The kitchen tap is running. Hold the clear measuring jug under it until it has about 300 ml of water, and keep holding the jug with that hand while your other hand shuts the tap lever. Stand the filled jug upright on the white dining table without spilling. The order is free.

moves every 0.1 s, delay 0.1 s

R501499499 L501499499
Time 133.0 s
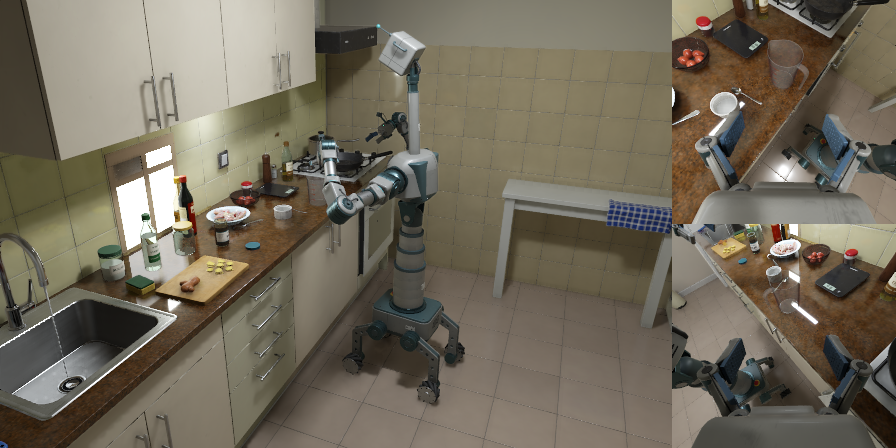C524 R544685952427547451451513586096e622729979 L482685839491561579598493517096e501697732

R501496499e504495500 L502496499
R502489499e512484501 L502489499e501490500
R503480499e516474501 L502481499e502481499
R503474499e515468501 L502475499500500501500e504472498
R501472499500500501500e513466501 L502472499e506466496
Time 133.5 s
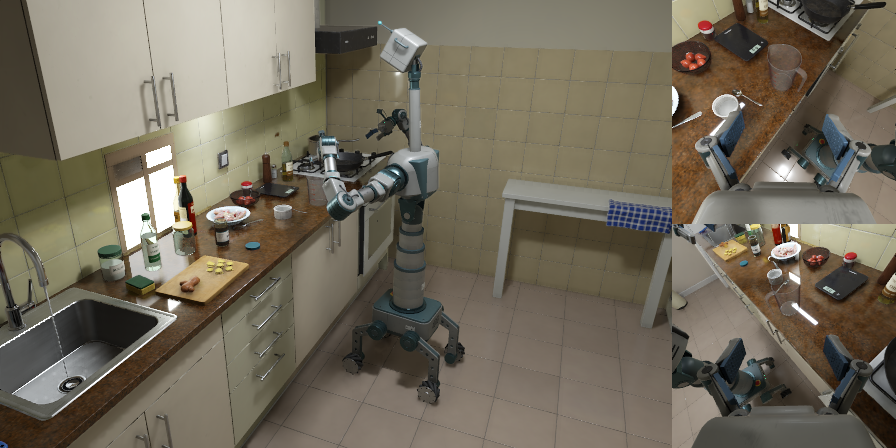C524 R545679952427547451451513586096e626722980 L482679839491561579598493517096e501692732

R500477500e511472500 L501476499e505471497
R501482500e508477499 L500481499e504477498
R501483500500500500500e506479499 L500483500e503479498
R501480500e507475499 L501481500e504475497
R501480500e509473499 L501480499e503476498
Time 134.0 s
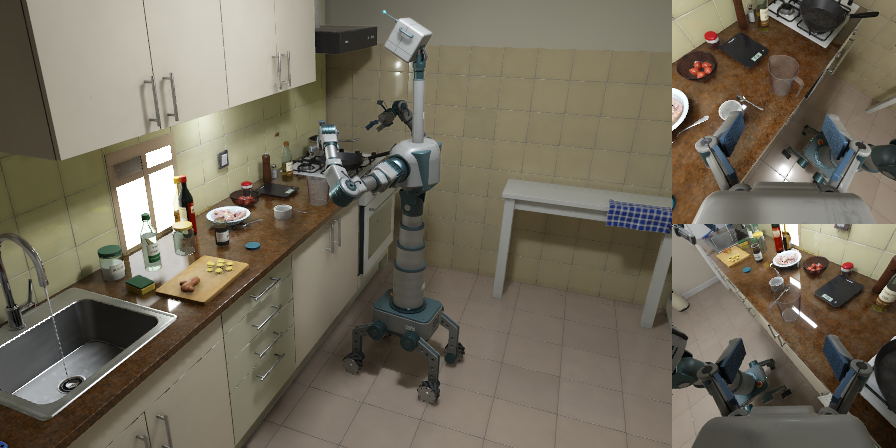C524 R544668952427547451450513586096e632707980 L482667839490561579598493517096e503678730

R501485499e510477498 L501485499e498487501
R500493499e509486498 Le496497502
hold
L501500499500500499500
hold
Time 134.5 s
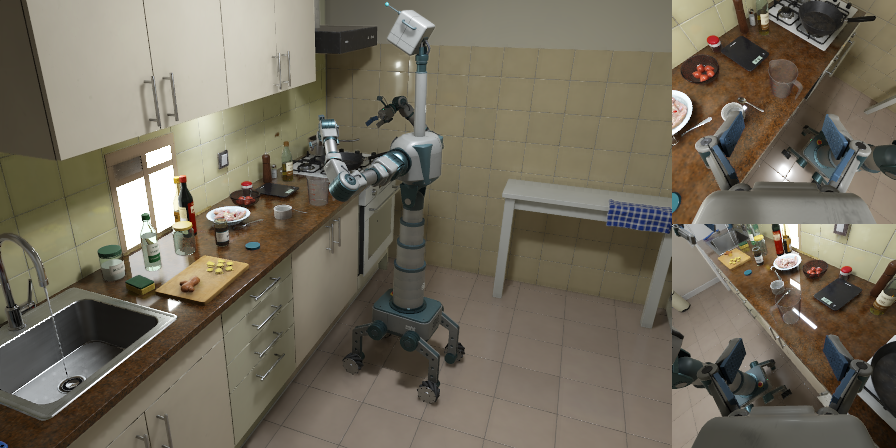C524 R544663952427547451450513586096e636697979 L482663839490561579598493517096e503672730

hold
R500499501500502500460 L501501501500501501460
R497501504501504499460 L501506505500503501460
R494503507501506499460 L502514509500505501460e506484497
R492504510501509500460 L503520513499507501460e508475497
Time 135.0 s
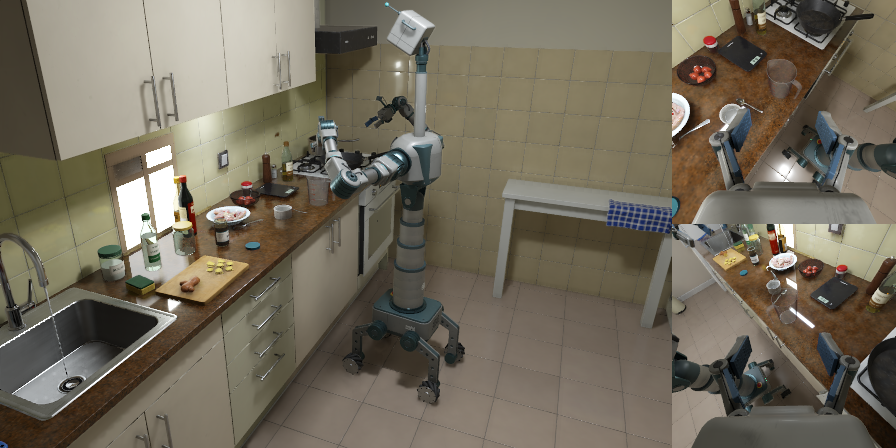C524 R543664953425548454454512588075e637697979 L482665841493561579599493514072e505669729

R489507514502513500460 L503527519499510502465e506463502
R486509517503515499460 L504534524499512502500
R483509518503517499472 L503537527499513502500
R483509519503518499500 L503539528499514502500
R483509520503518499500 L503539527499514502500
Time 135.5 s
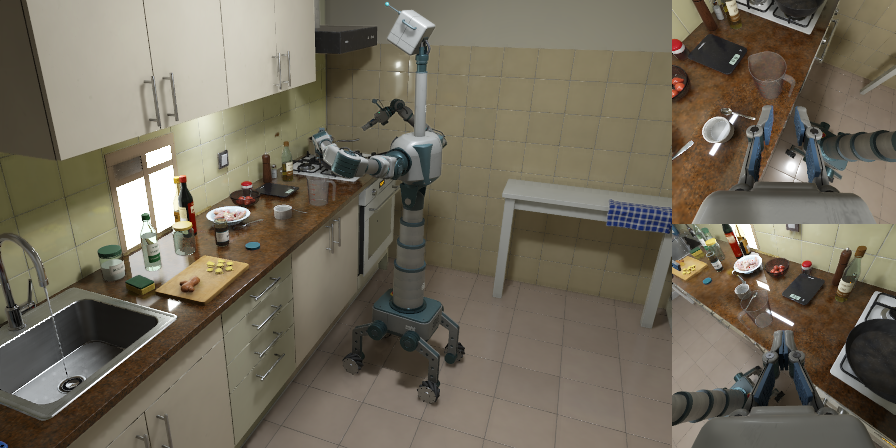C524 R535669962417551477479509597000e640694979 L483683853507563577600496494028e505650733

R483509519503518500500 L503539527499514502500
R484509519503518500500 L503540527499514502500
R484510519503517499500 L503539527499514502500
R484509518503517499500 L503538526500513502500
R485508517502517500500 L503536524500513502500
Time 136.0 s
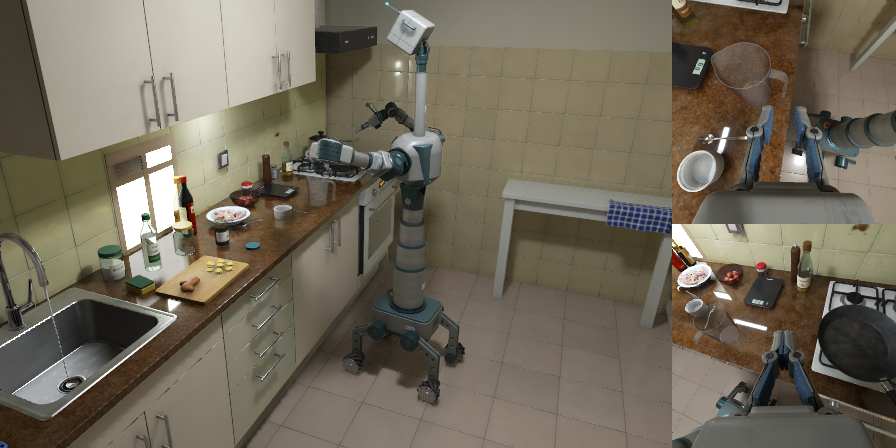C524 R525675973416553508511503599000e638690980 L484705868525566571595499468028e489643753

R488507514502514500500 L503530520499511502500
R491505511502511500500 L503523516500508501500
R494502507502508500500 L502515510500505501500
R497501503501505500500 L502508506500503501500
R499499501501503500500 L502502502
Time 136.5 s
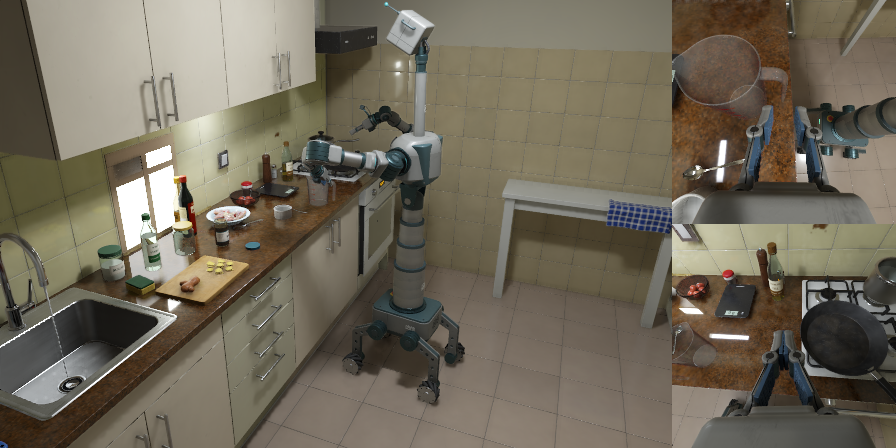C524 R520679980419553526531500595000e628694981 L485719877535567565588500453028e478649769

hold
R501498498500500500500
L500499499
hold
L502501501500501500500
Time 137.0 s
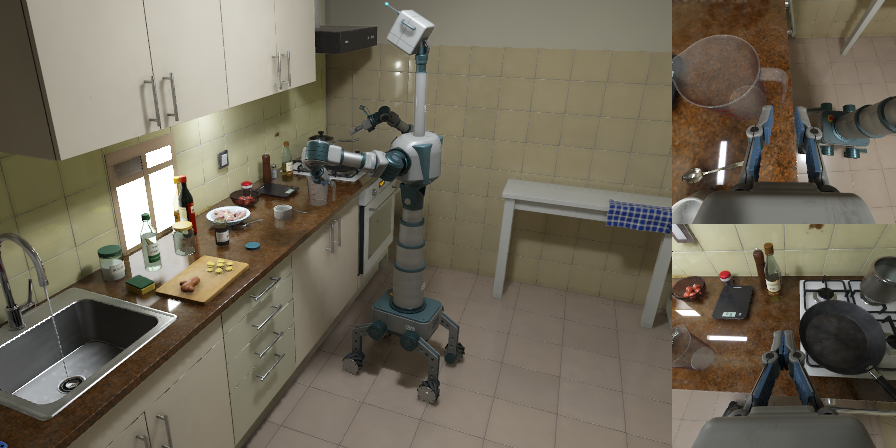C524 R519679980420553528534500594000e627694982 L485720878535567565588501452028e477649770

L504504504
L506509509
L508513513501500499500
L509516517
L510517517
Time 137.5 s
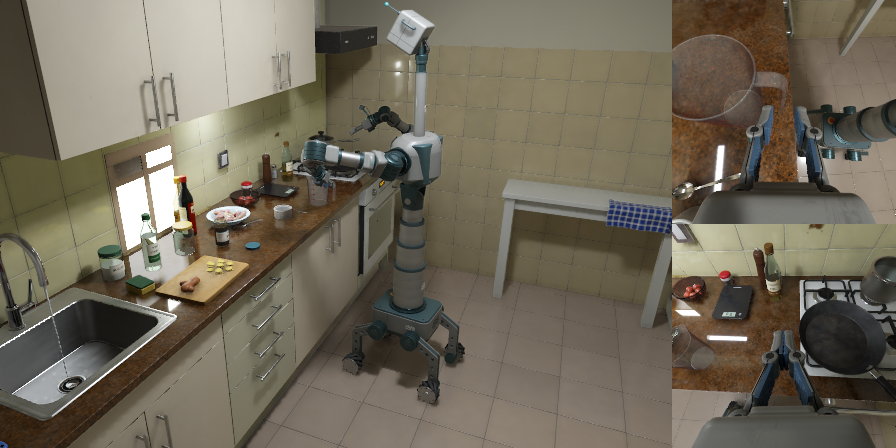C524 R519679980420553528534500594000e627694982 L488725883536567565587500451028e475651776

L510515516
L509513514500500500500
L508512512e496501524
L508511511e498495525
L507510510e498498522
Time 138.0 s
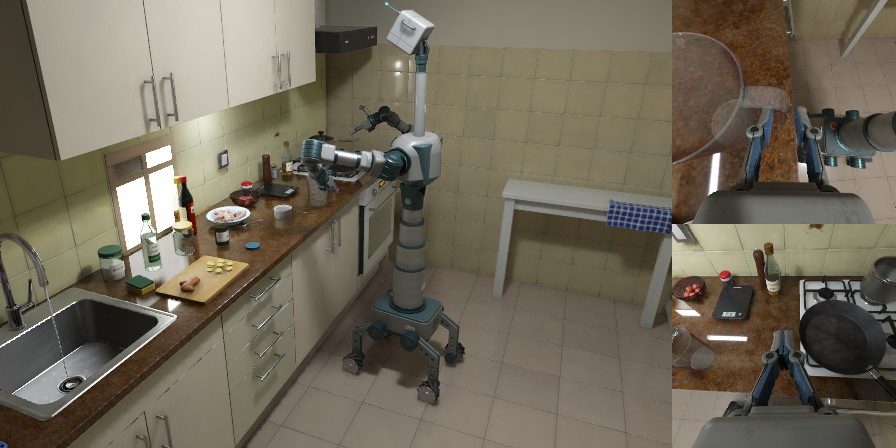C524 R519679980420553528534500594000e627695982 L493734892537567565587500451028e471653788

L506508508e499498521
L504505505e499499514
L502503502e500499510
Le500501505
hold
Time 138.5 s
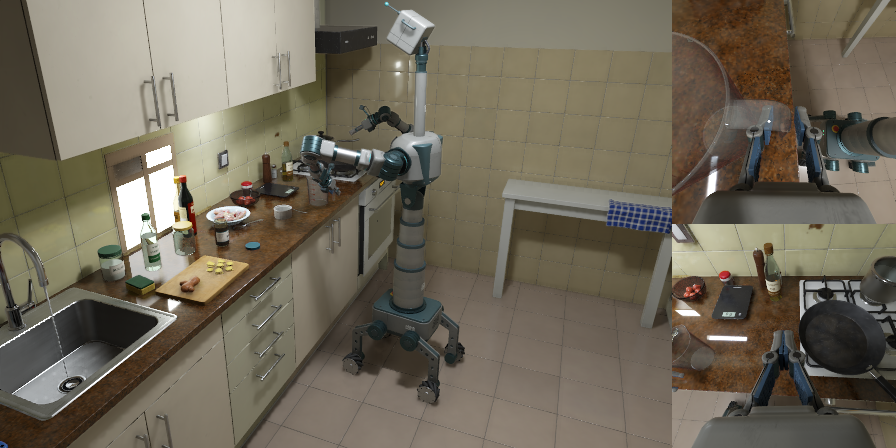C524 R519679980420553528534500594000e627694982 L495738896536567565587500451028e471651797

hold
hold
hold
hold
L501497498
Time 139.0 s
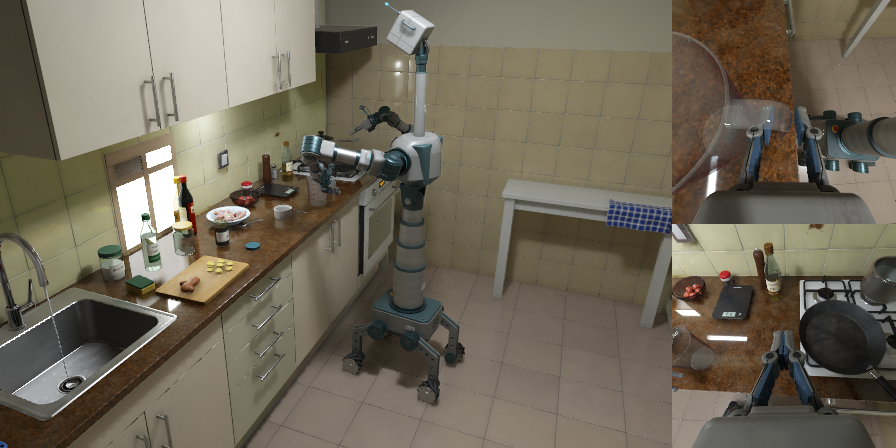C524 R519679980420553528534500594000e627695982 L495738896536567565587500451028e471651797

hold
hold
hold
L500498498500500500472
hold
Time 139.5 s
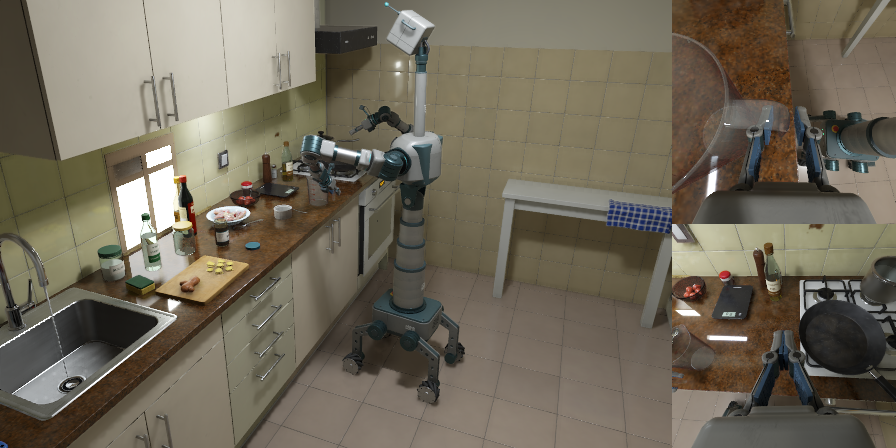C524 R519679980420553528534500594000e627695982 L495737895536567565587500451028e471651797

L501499499
L501499499
hold
hold
hold
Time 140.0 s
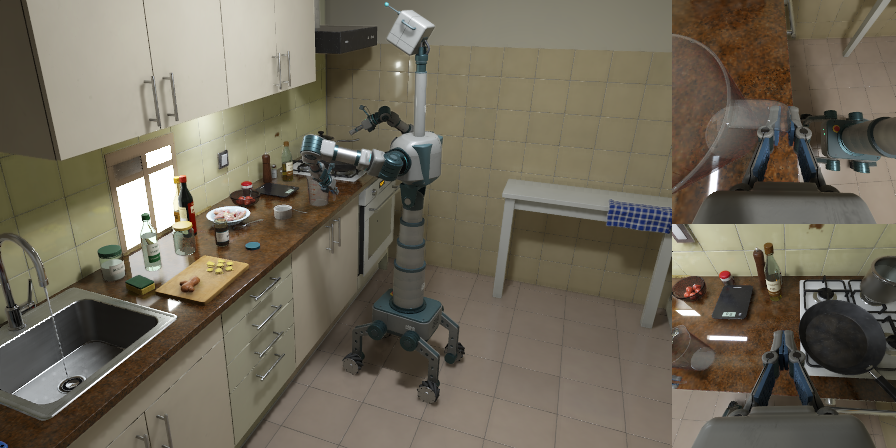C524 R519679980420553528534500594000e627695982 L495737895536567565587501451008e471651797

hold
hold
hold
hold
hold
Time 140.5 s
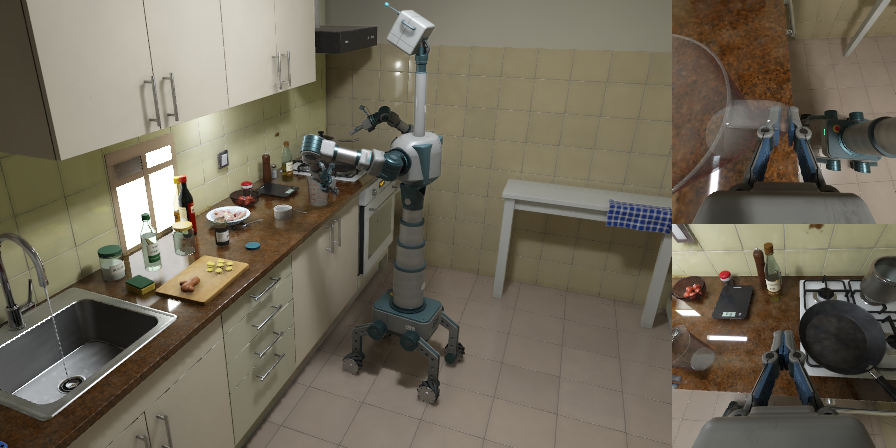C524 R519679980420553528534500594000e627695982 L495737895535567565587501451008e471651797

L501497499
L501493499
L500487499
L499481500500499500500
L498472502501497500500
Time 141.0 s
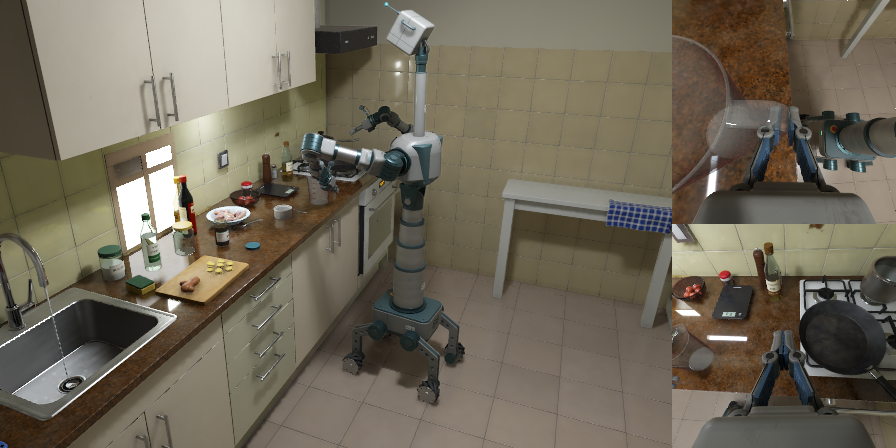C524 R519679980420553528534500594000e627695982 L495734895537567565588499452008e472649797

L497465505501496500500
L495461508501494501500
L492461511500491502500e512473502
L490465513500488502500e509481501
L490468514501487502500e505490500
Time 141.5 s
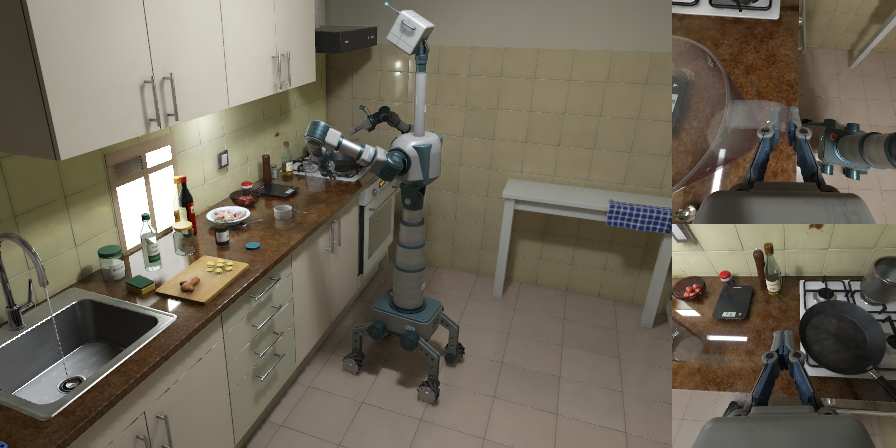C524 R519679980420553528534500594000e627695982 L492716900527568569593500463008e477635796

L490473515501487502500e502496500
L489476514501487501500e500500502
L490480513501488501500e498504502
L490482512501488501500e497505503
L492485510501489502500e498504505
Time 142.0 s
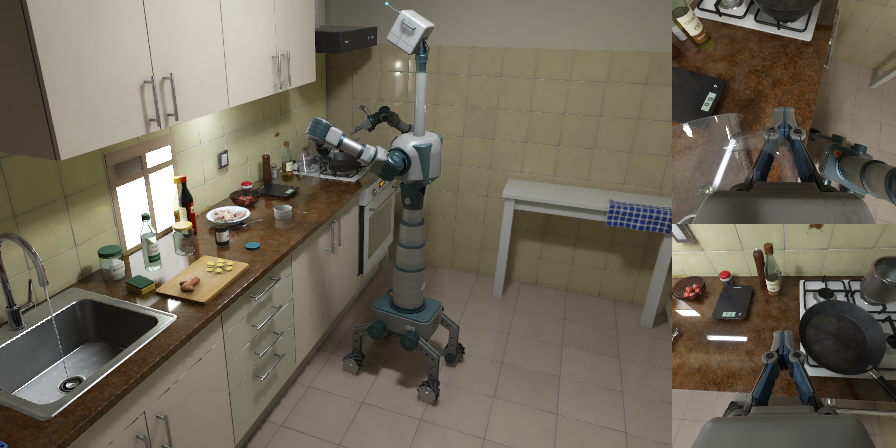C524 R519679980420553528534500594000e627694982 L486703909509568573599502485000e479633796

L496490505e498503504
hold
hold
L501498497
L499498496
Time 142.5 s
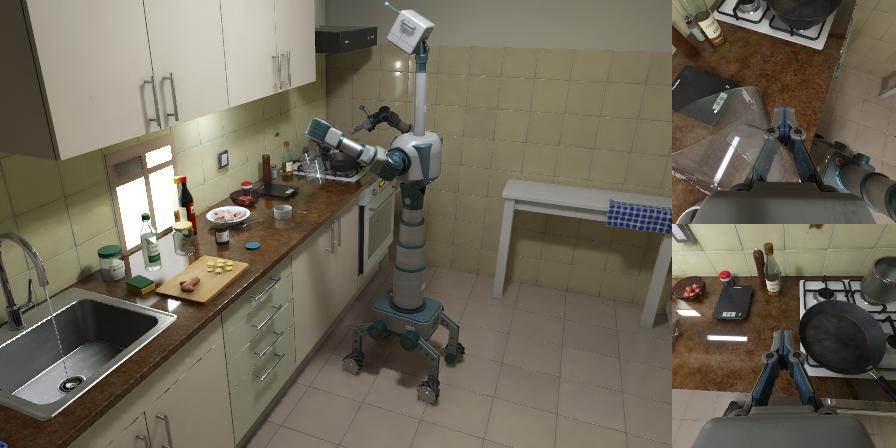C524 R519679980420553528534500594000e627694982 L484700911503567574600504493000e478633796

L497499492500499500500
L494500486500498500500
L491500481
L488501475500498501500
L485503470500497500500
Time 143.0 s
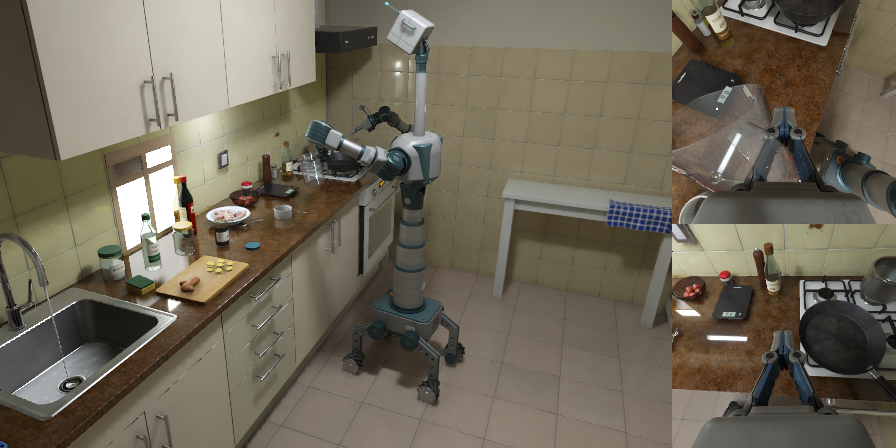C524 R519679980420553528534500594000e627694982 L481701905501567574600504495000e478634791

L482503465500496500500
L481503462499496500500e502516464
L480503461499495501500e504517463
L480504462500495501500
L479503462500496500500
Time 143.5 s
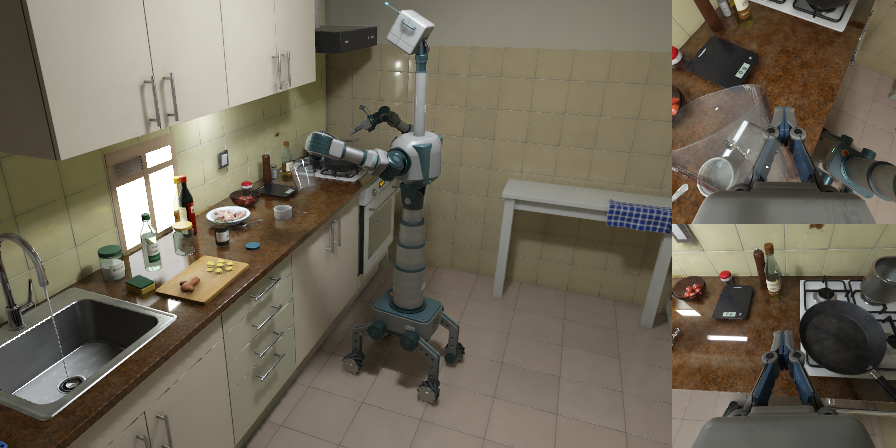C524 R519679980420553528533500594000e627694981 L470703886495567574600504503000e480641771

L479503461499496500500
L480503461499496500500
L480504462499495500500
R501498499 L480503462500495501500
L480503462500496501500e514524474
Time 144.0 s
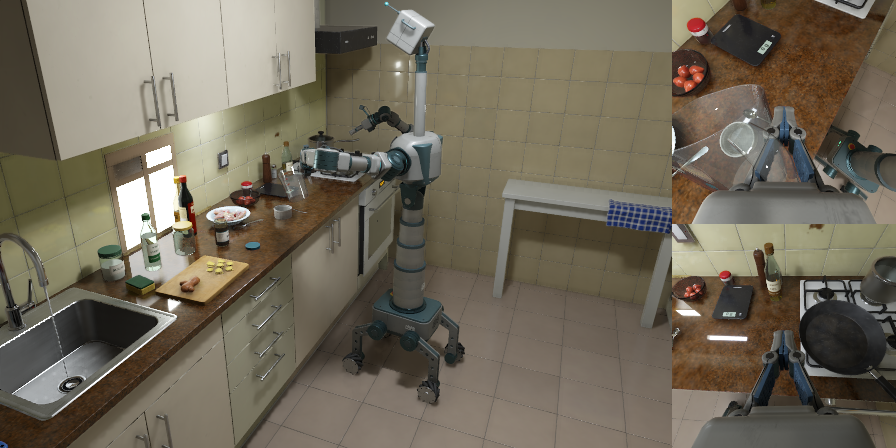C524 R519679980420553528533500594000e627694981 L459706865489567574599504511000e486652752

L481503464499496500500e514523476
L483502468499496500500
L486501475499497500500
L489501481499498500500
L494500487500498501500
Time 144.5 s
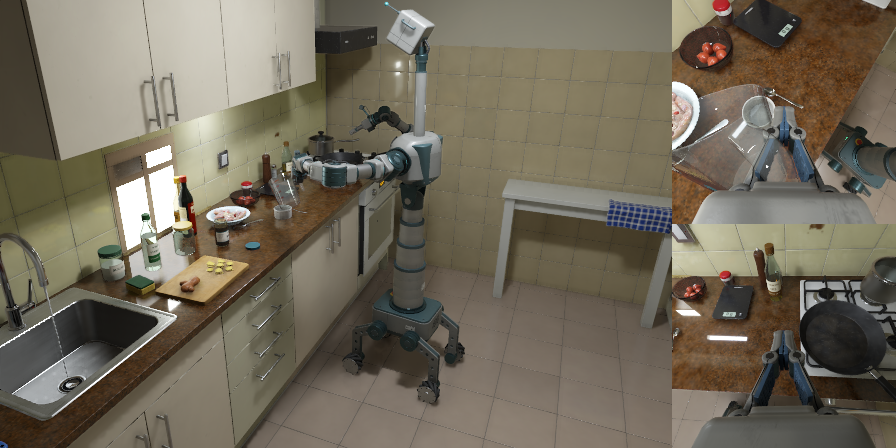C524 R519679980420553528534500594000e627694981 L449708849485567573598503517000e494663739

L497499492
L499498496
hold
hold
hold
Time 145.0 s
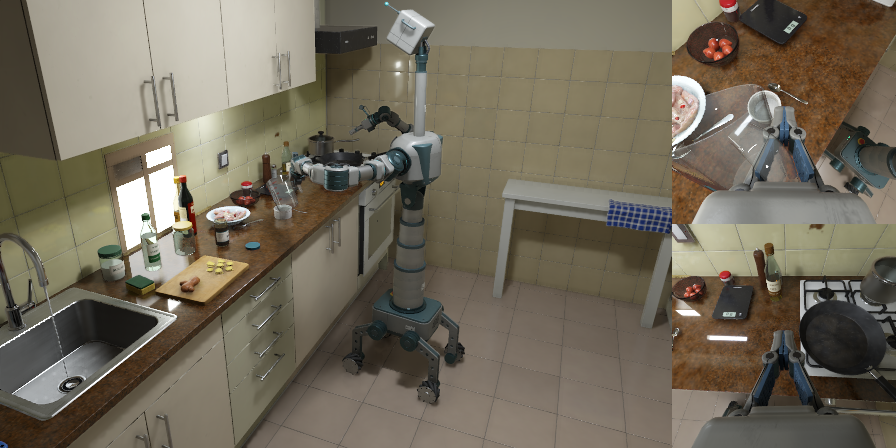C524 R519679980420553528534500594000e627694981 L447708846484567573598504519000e496665737

hold
L502498500
L502498501
hold
hold
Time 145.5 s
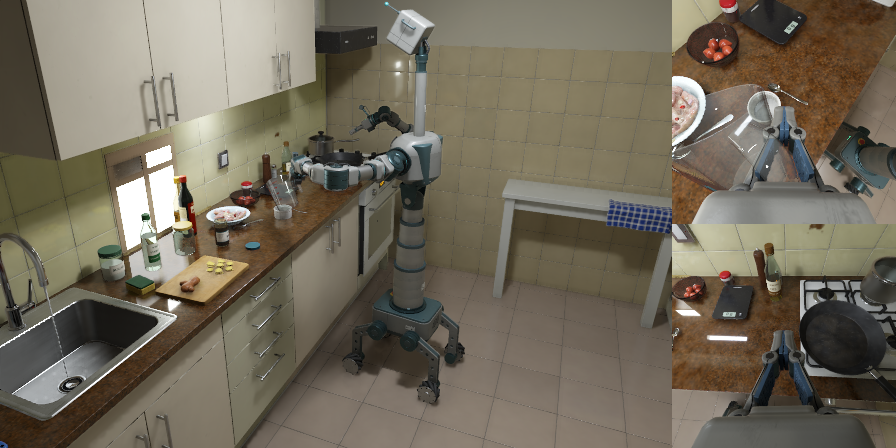C524 R519679980420553528534500594000e627694982 L447708846484567573598504519000e496665737

hold
L500501497
L498506494
L495513490
L492518487
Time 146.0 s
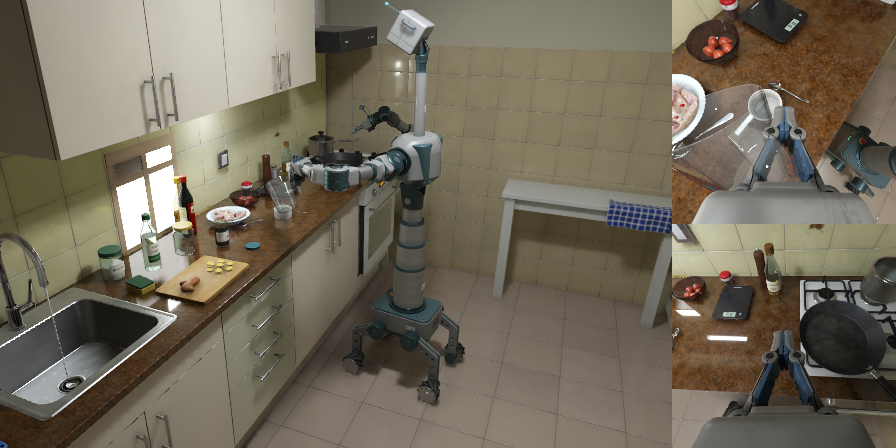C524 R519679980420553528534500594000e627694982 L446711845484567573598504519000e496666736

L492521486
L492521487499499500500
L494520490
L496517493
L500515494500501500500e498497503
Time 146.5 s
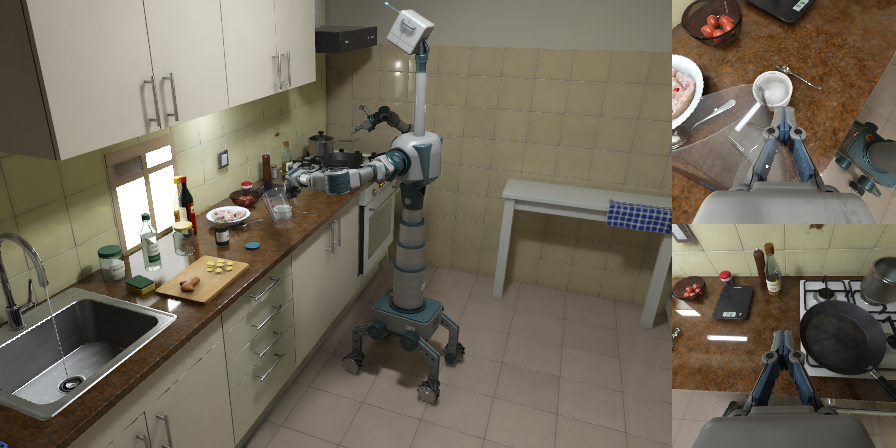C524 R519679980420553528534500594000e627694981 L442723838484567572598503519000e497669735

L502512492500503501500e499498502
L506507489499505501500
L511504486499507500500
L513503483500510499500
L515502481500511499530
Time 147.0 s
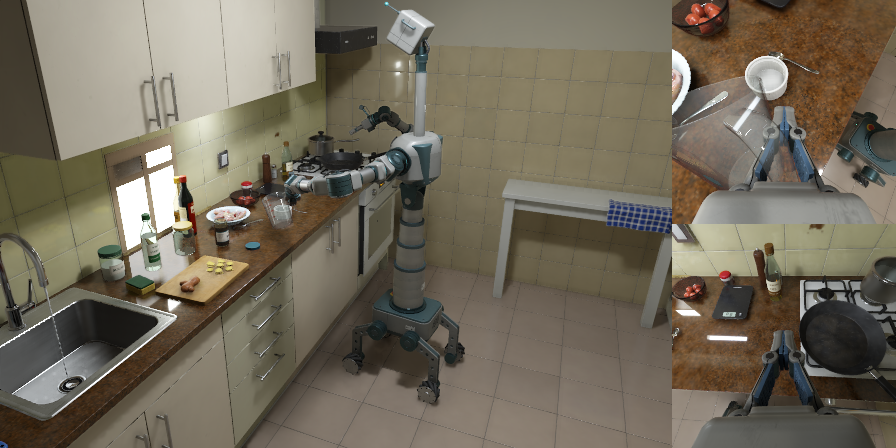C524 R519679980420553528534500594000e627694982 L444728833490567573599504510000e499671733

L515502481500512499500
L515502481500512499500
L514503481499511499500
L514505482499511499500
L514506482500512499500
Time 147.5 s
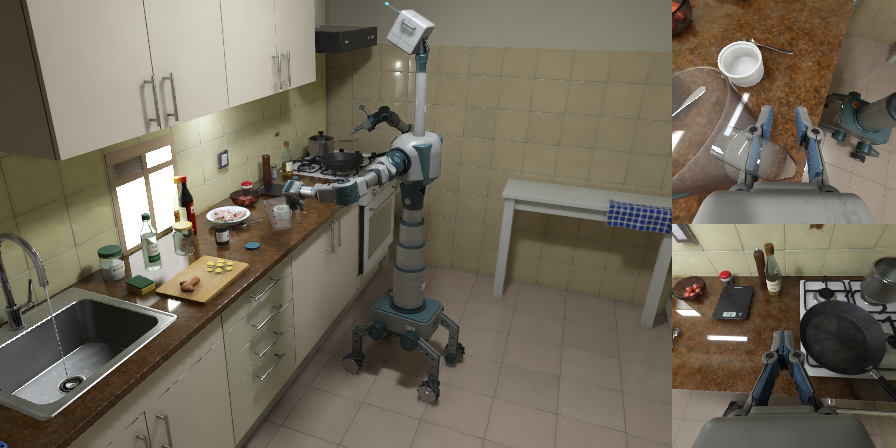C524 R519679980420553528534500594000e627694982 L451731822507567574599502489030e505678729

L514506481500512499500
L513507481499512499500
L512508482499512499500
L512508484499512499500
L511508485499511499500
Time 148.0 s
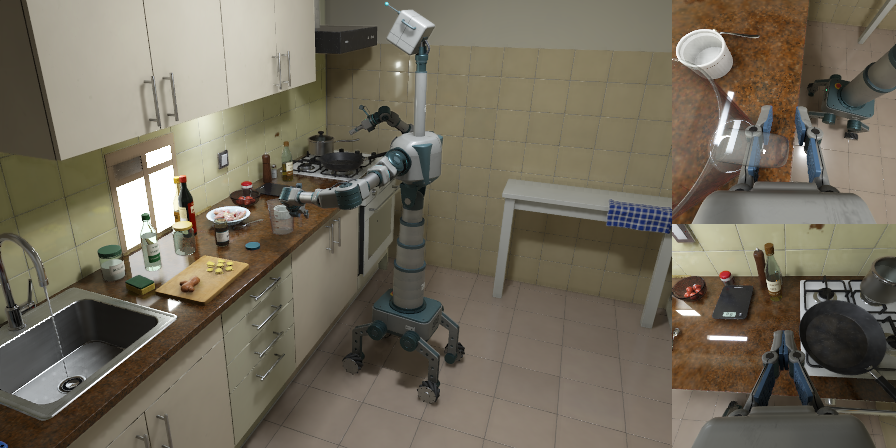C524 R519679980420553528534500594000e627694982 L458735812525567570594500467030e508681727

L508506489500508500500
L506504494500505500500
L504501497
hold
L501498500
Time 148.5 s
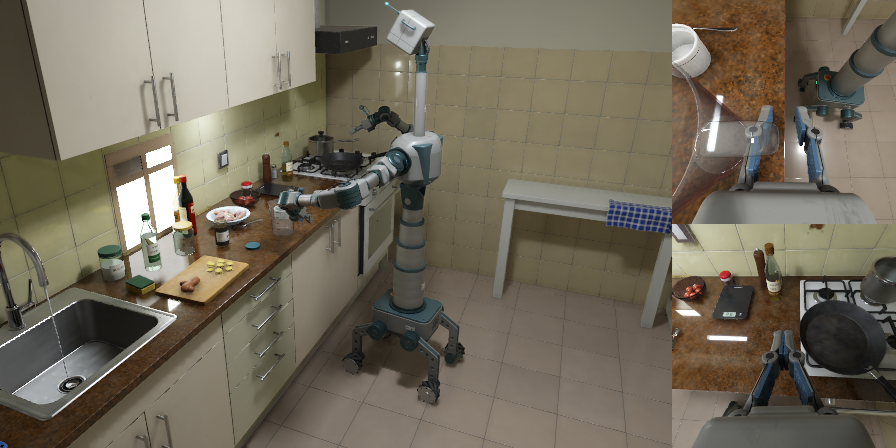C524 R519679980420553528534500594000e627694982 L461739808532567567590500457030e507680728

hold
hold
Le500502501
Le500506501
Le501512501
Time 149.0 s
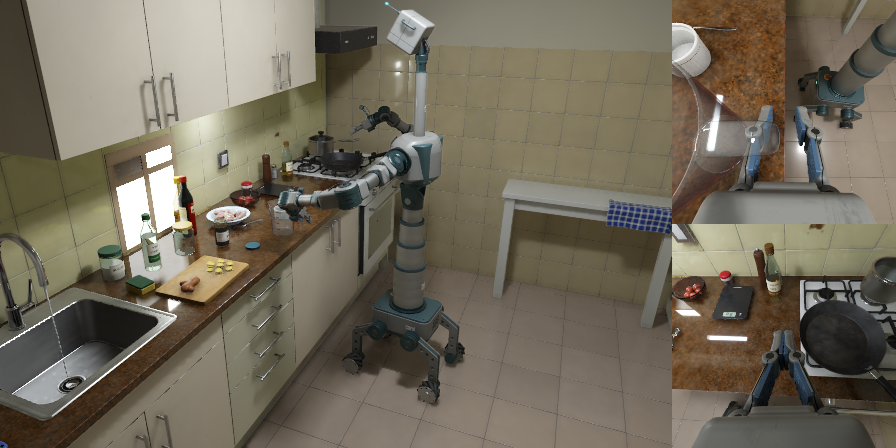C524 R519679980420553528534500594000e627694982 L461739808532567567590500457030e507681728

Le504517500
Le505523501
Le504529504
L502499500e506534506
Le506537509
